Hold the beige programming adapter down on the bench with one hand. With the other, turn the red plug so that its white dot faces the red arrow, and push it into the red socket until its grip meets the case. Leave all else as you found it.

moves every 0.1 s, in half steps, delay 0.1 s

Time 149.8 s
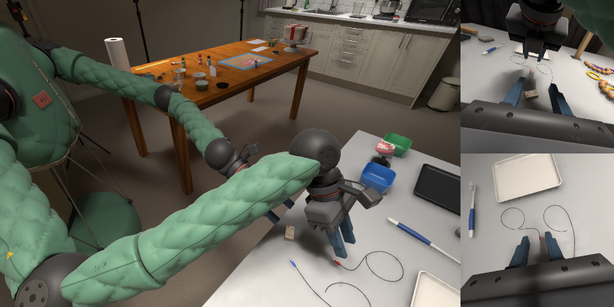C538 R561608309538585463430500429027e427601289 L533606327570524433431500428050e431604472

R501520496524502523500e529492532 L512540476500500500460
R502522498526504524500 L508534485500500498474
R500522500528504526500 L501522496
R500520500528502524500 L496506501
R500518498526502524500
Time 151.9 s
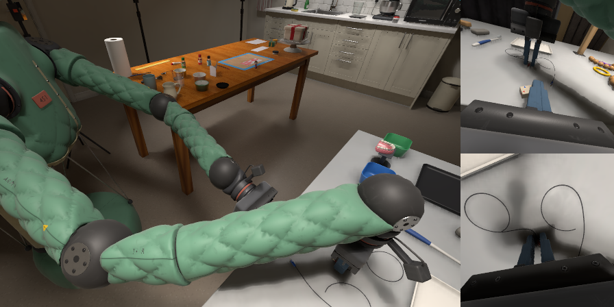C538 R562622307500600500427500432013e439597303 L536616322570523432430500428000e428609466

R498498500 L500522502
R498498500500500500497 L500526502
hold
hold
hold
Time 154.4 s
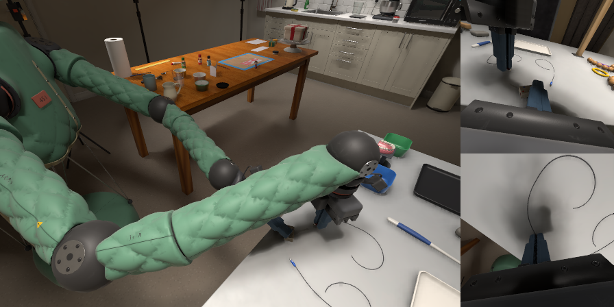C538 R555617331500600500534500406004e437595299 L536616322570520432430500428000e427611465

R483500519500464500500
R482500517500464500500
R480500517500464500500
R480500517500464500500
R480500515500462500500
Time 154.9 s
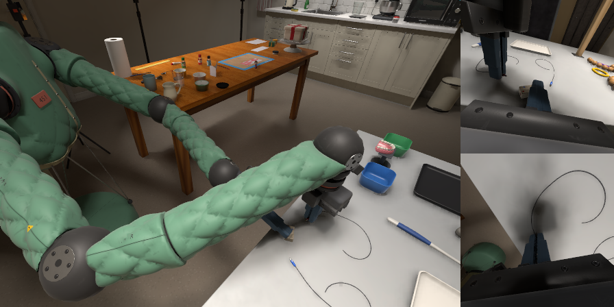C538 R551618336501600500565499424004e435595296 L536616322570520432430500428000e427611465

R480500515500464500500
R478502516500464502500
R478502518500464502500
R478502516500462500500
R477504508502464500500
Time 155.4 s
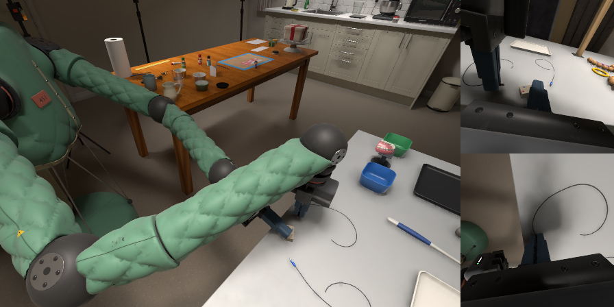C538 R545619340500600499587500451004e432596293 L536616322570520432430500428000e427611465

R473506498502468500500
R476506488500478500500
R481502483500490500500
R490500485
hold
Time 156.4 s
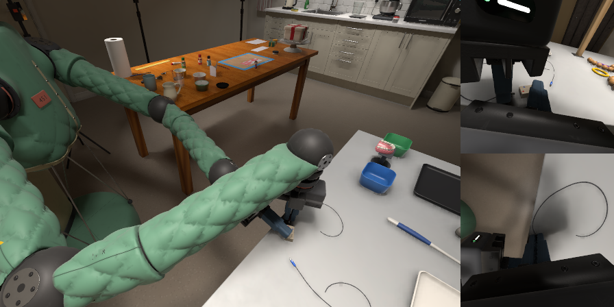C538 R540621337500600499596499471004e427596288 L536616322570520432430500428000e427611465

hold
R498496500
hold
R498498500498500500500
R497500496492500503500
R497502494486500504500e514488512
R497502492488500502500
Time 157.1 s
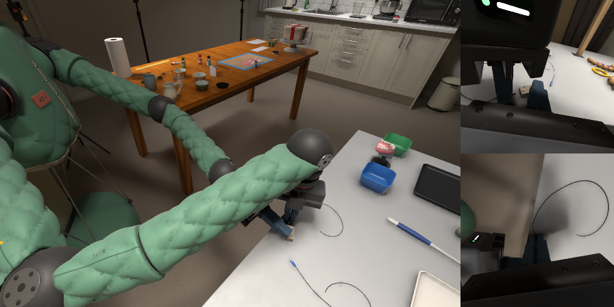C538 R539621336499600496596500471004e428594288 L536616322570520432430500428000e427611465

R496498490e502490500
R495498491e504490499
R495496493
R496496490
R496496490
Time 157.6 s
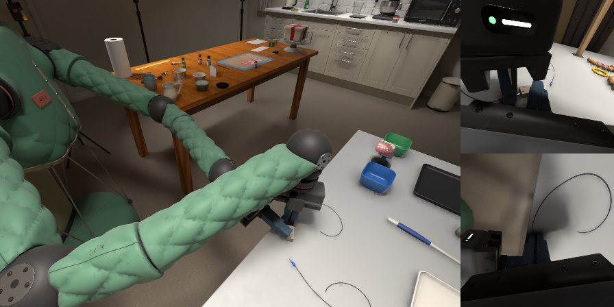C538 R539622334499600492596499471004e427592286 L536616322570520432430500428000e427611465

R496496488
R494496489
hold
R496496490 L501526506
hold
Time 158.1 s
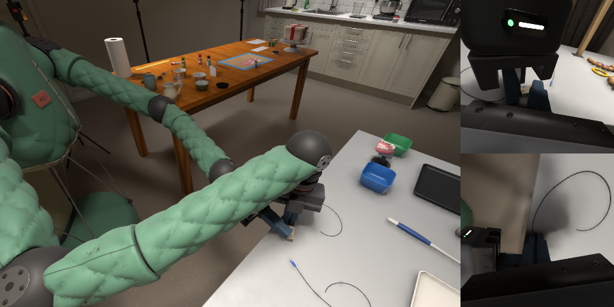C538 R539622334499600493596499471004e426592286 L536616322570520432430500428000e427611465

R497496492
hold
R497496494502500500500
R497496492504500499500
R497498492
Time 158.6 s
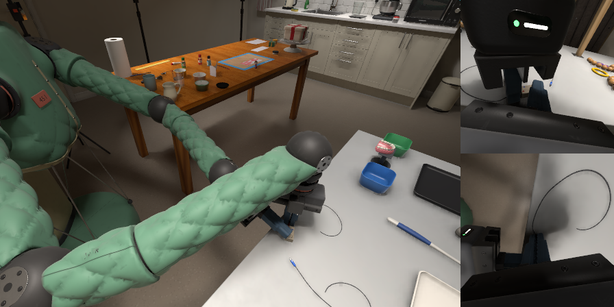C538 R538622333499600495596499471004e426592285 L536616322570520432430500429000e427611465

R497498492 L499526504
hold
L501526506
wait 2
R497498496498500500513
R498498498
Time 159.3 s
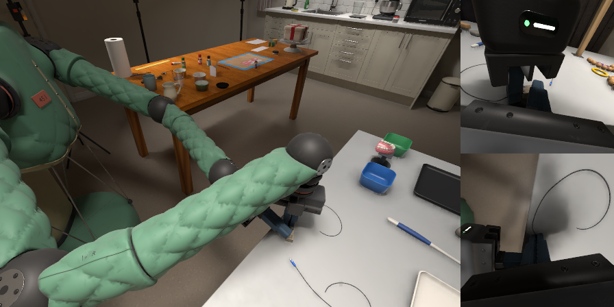C538 R538622333499600496596499471004e426592285 L536616322570520432430500429000e427611465

R498498500
R500494502 L499524506
R502478510500500500500 L499508506
R504458516 L495490507
R512440522 L479468511e514468512
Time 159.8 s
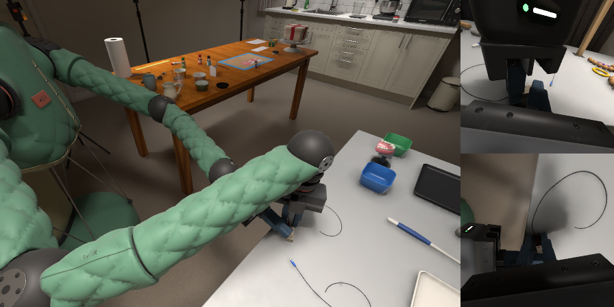C538 R539618334499600496596500471017e427591286 L536616322570522432431500428000e428610466

R516426528500500500517e535458529 L462446516503500504530e514472524
R515422530e535446529 L450440520e510482527
R514424528e533448529 L450448518e507490521
R514444522e529462528 L461462512e504492514
R512462512e522470523 L475474508
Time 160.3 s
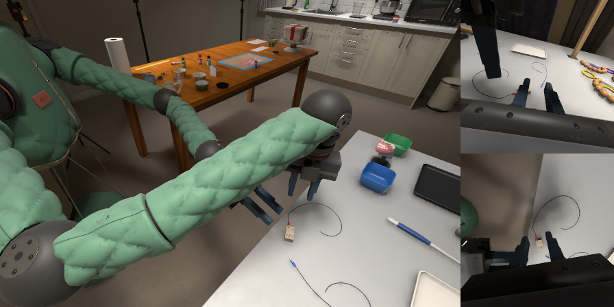C538 R544600341499600496596500471034e434578291 L526604327570524433431500428030e431606476

R505482507 L486486502
hold
L496496503
hold
hold
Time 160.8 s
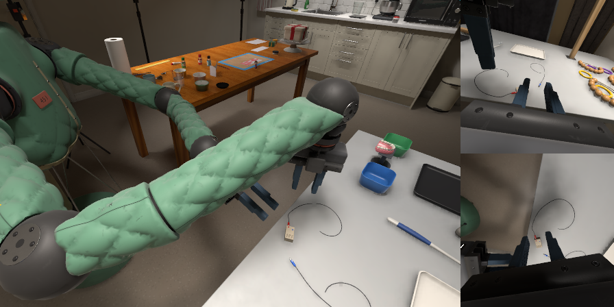C538 R545598341499600496596500471034e435575292 L524602327570524433431500428030e431606477

R498496502
hold
hold
L498498500
hold
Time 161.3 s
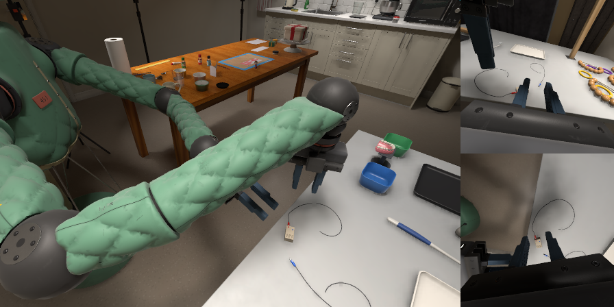C538 R545598342499600496596500471034e435575292 L524602327570524433431500428030e431606477

hold
hold
hold
hold
hold
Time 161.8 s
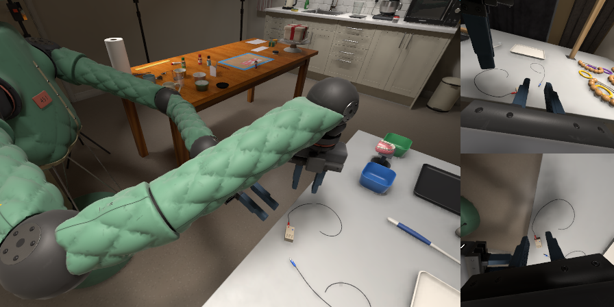C538 R545598342499600496596500471034e435575292 L524602327570524433431500428030e431606477

done
